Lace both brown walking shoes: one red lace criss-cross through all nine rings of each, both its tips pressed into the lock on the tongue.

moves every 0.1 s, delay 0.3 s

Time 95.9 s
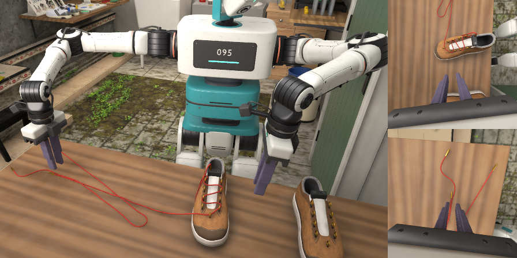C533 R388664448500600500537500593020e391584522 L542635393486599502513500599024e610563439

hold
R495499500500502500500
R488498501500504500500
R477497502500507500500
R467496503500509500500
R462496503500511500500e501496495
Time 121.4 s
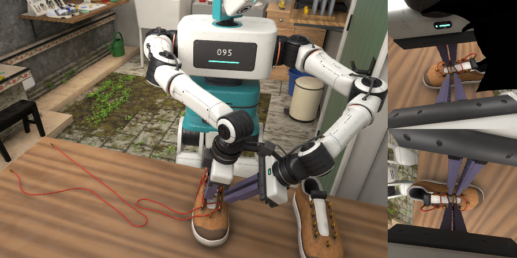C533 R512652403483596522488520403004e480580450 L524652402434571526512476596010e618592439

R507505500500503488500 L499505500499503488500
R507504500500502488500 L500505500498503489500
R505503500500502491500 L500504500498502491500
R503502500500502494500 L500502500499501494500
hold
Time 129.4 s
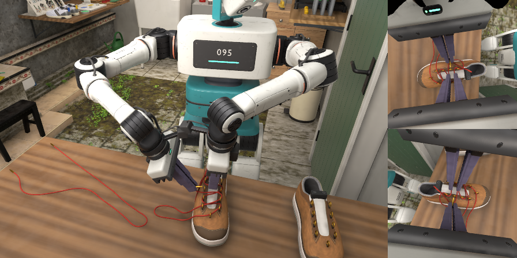C533 R502653412549586515487525404004e425589463 L515647409496597525513476596009e578572435

R508499498 L498509501
R508499498 L498510501
R506499499 L498508501
R504500499 L499505500
hold
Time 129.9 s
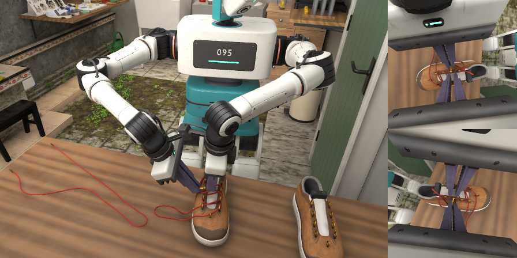C533 R504654411549586515487525404004e427590461 L514650409496597525513476596009e577573434

hold
L500500500500500500495
L500500500500500500495
L500500500500500500495
hold
hold
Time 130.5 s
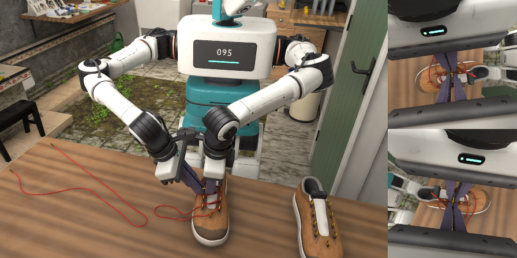C533 R506654411549586515487524404004e428590461 L513652410496597525513476596009e577574434

hold
L500500500500500500490
hold
hold
R500500500500500500510
R500500500500500500506
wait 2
R500499500500501498500 L501499500500500499500
R500496499499501495500 L503499499500501497500
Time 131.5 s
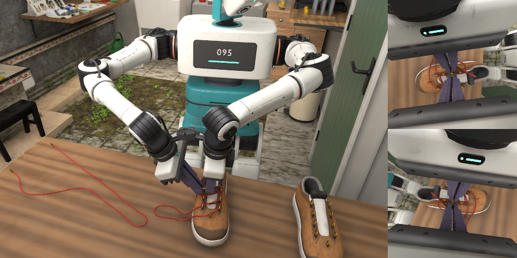C533 R506654411549586515487524404014e428590461 L513652410496597525513476596004e577574434

R499492499499502491500 L505498499499502494500
R500490498499503488500 L506497499498502490500
R503488496498503489500 L507495498498503488500
R507487496499501494500 L507495498499503488500
R510488496 L507494498499502491500
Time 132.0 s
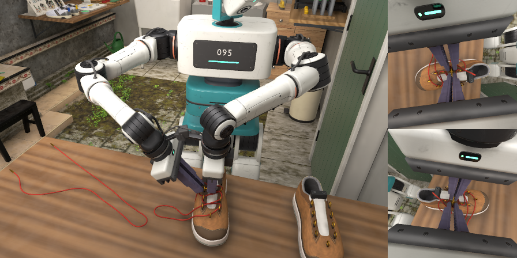C533 R506651410558581513487525404010e425591463 L515651409503597524513476596004e575574435

R512492496 L508494497
R512498497 L508493496
R511503499 L508492496500500501500
R509505501 L505493498
R505506501
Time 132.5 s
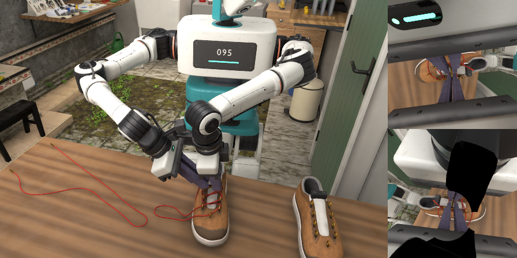C533 R511646408564576511487525404010e425592463 L519648408518596522512476596004e566573437

R502505501
R500504501
hold
R500501500
R500500499499500500490
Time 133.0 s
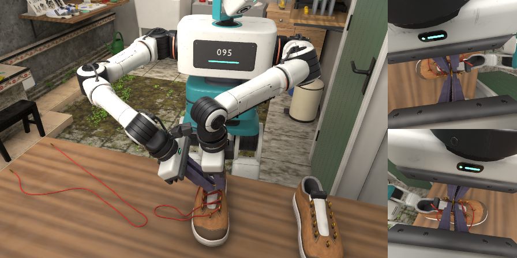C533 R514648409564576511487525404010e427593462 L520646407517596522513476596004e568571437

hold
R500500500
hold
hold
hold
L500500500500500501510
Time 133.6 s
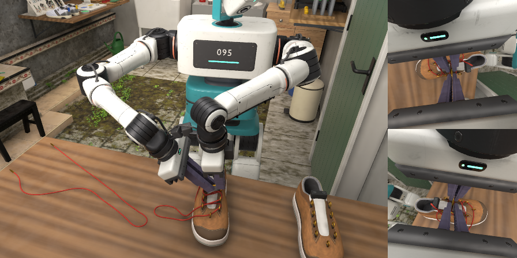C533 R514649409564576510487524404005e426594462 L520646407517596522513476596004e568571437

L500500500500500501506
L500499500500500500500
hold
R500499500 L500499500
R500495500 L502495499
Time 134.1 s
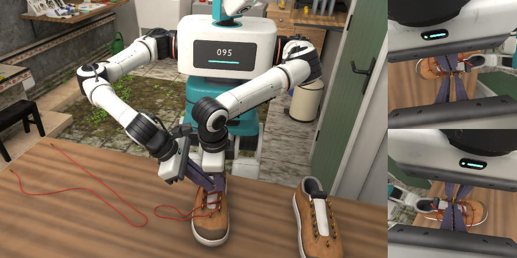C533 R514649409564576510487524404004e426594462 L520646407517596522513476596014e569571437

R500490500501499501500 L504490499500500501500
R500487502501499504500 L506488501501499504500
R500487503501498508500 L508489503501498509515
R500491505502497513500e515477489 L509493504502496513500
R500494507502496516500e521474488 L508498505503496516500
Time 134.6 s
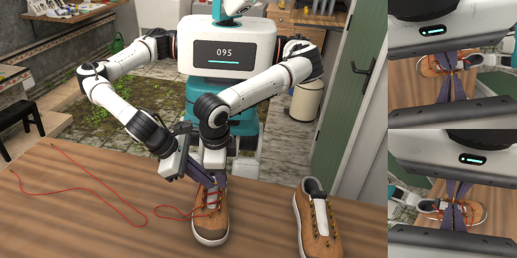C533 R514646409563577512488524404004e427593462 L521643407516596522513476596009e570570437

R500496507502495517500 L507501506503496517500e550504499
R500498507503496516500 L507502507503495517500
R500501506502496516500 L506503507503495518500
R500506507502496516500 L505508507503496518500
R500506506502496515500 L504507505502496516500
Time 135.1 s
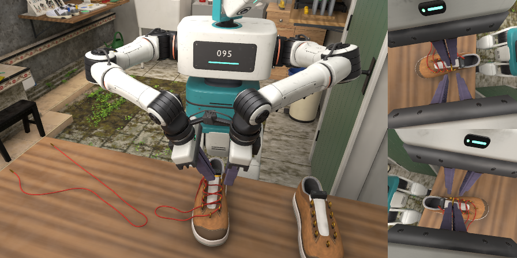C533 R514642412540590518488524404004e435581457 L526641409488596525513476596024e592568435

R499506505501497513500 L502506506502496513500
R500504503501498509500 L501504504502498509500
R500503502501499506500 L501502502501499506500
hold
hold
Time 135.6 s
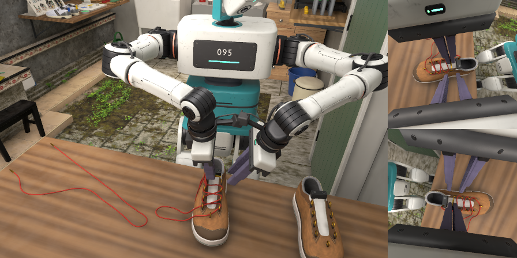C533 R514645415514597522488524404004e449575452 L528644413459587527512476596024e615575438

hold
L500501500
hold
hold
hold
